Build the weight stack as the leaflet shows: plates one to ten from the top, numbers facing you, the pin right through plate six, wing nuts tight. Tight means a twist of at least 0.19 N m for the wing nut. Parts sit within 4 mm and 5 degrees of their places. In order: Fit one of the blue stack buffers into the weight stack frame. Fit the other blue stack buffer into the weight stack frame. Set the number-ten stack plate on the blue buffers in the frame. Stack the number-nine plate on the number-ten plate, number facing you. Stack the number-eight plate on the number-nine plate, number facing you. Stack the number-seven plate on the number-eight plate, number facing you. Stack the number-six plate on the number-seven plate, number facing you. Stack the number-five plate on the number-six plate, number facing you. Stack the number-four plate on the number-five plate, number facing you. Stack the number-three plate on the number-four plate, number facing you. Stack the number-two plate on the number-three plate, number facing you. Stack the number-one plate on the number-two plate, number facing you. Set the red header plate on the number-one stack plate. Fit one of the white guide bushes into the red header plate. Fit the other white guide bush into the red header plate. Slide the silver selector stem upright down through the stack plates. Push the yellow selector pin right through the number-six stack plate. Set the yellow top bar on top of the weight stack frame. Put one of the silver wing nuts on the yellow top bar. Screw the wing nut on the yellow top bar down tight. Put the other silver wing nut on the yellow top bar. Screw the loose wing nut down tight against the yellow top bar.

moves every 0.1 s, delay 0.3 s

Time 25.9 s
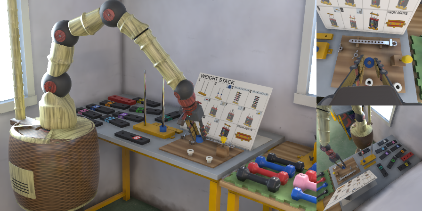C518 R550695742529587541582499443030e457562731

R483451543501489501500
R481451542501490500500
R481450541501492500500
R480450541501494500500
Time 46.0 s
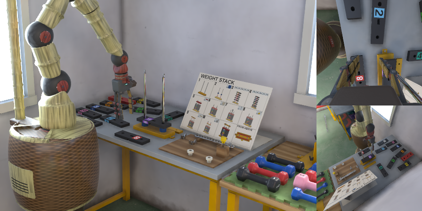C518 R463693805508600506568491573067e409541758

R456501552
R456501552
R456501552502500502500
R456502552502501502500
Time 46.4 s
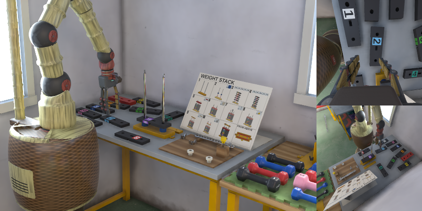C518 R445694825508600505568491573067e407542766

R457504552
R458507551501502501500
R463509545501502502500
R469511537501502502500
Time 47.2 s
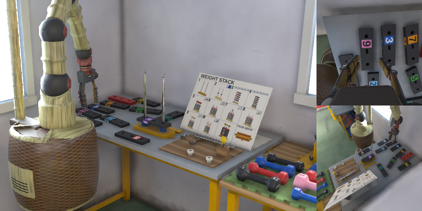C518 R413699865507600505571491570067e400551792

hold
R500498500500500500500
hold
hold
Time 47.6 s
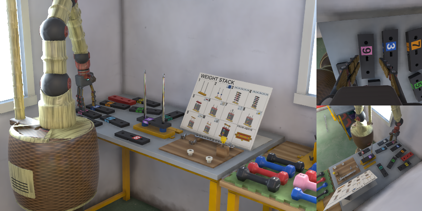C518 R411704868506600507571491569067e400554797

hold
hold
R501498498
hold
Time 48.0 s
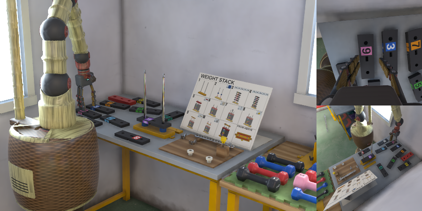C518 R411704868506600506571491569067e400554797

R501498498
hold
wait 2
R500502494
R501506490
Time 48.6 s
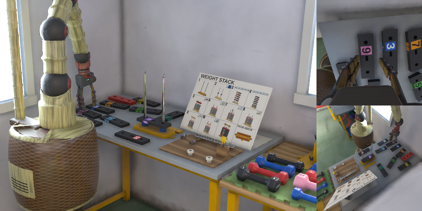C518 R411704867506600506571491569067e400554797

R501510490
R501511494
R500513496
R500511498
R500506499
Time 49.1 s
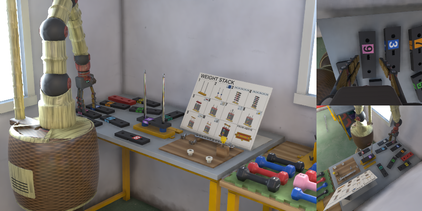C518 R411706865506600506571491569067e400554797

hold
hold
hold
R500499499500500500460
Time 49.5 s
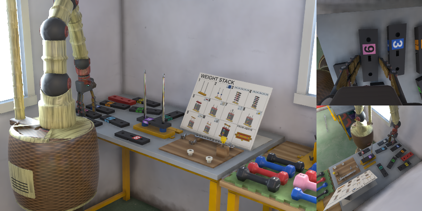C518 R411711864506600506571491569067e400557799

R500499499500500500460
R500498499500500500460
hold
R500498499500500500460
R500499498500500500490
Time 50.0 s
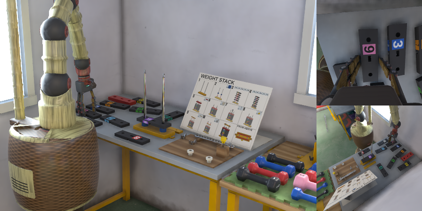C518 R411711864506600506571491569066e400557800

R500499498500500500490
R500499498500500500490
hold
hold
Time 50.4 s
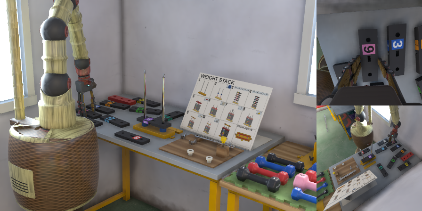C518 R412711865507600506571491569056e400557800

R500493498
R500482498
R506469495
R517458489
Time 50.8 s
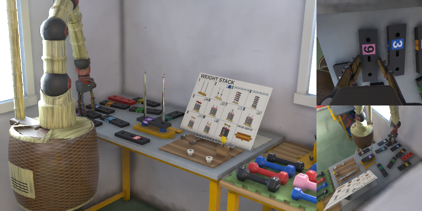C518 R412711865507600506571491569056e400557800

R529451479
R537449472
R542449469
R543452467
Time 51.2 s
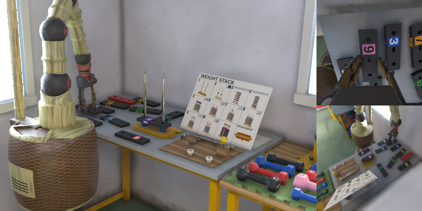C518 R414703862507600506571491570056e401552792

R542451467
R541451465500500499500
R539450463500499499500
R538450461
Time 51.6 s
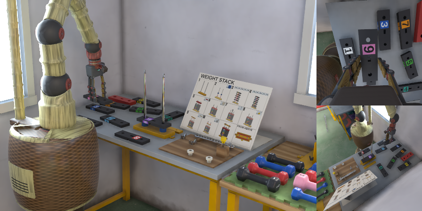C518 R430685850506600506571491570056e403542774

R536450459
R534451457500500499500
R532451456500499499500
R530451455
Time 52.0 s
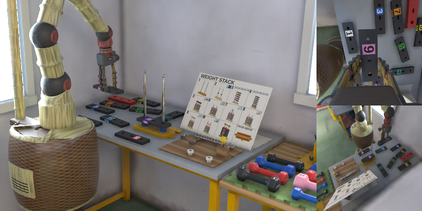C518 R445667835506600507570491571056e400537756

R531450455500499499500
R533452455
R540455460499499499500
R549460468499499499500
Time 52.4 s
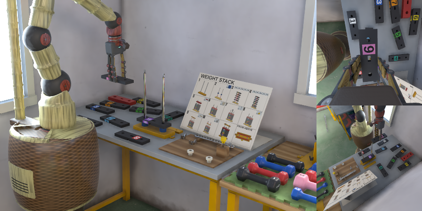C518 R458649818506600507569491571056e392534742

R559467479
R566474488500499499500
R563484494
R553492497500499499500
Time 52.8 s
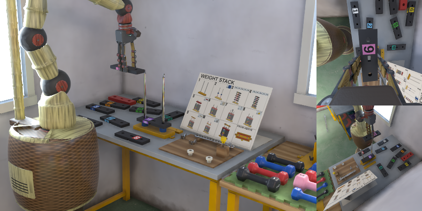C518 R472633802505600507568491573056e387533740

R536502498
R519510499
R506511499
R500504500
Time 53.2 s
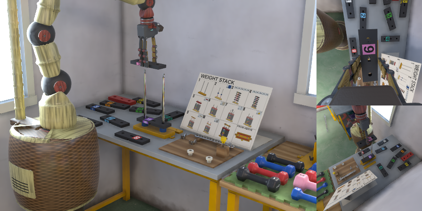C518 R497627799505600507567492574056e402532749

hold
hold
hold
hold
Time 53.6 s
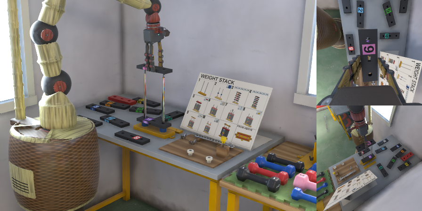C518 R502633798506600507567491574056e407533751

R499495500501500500500
R498495500
R498495500
hold
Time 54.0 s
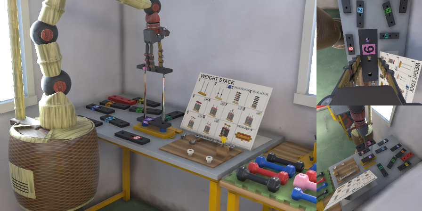C518 R502632798506600507567491574056e407533751

hold
R499500501
R499505502500500499500
R498509502
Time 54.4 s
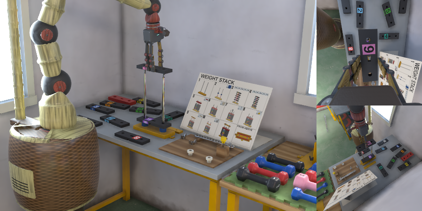C518 R502632799506600507567491574056e407533751

R498510501
R498512499
R499516499
R499527499
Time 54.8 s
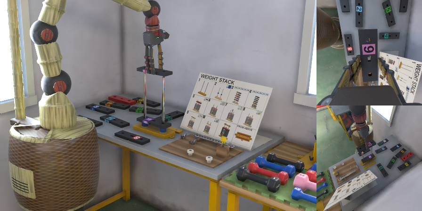C518 R502636799507600507567490574056e407534752

R499539500
R499549500
R499551500
R499552500
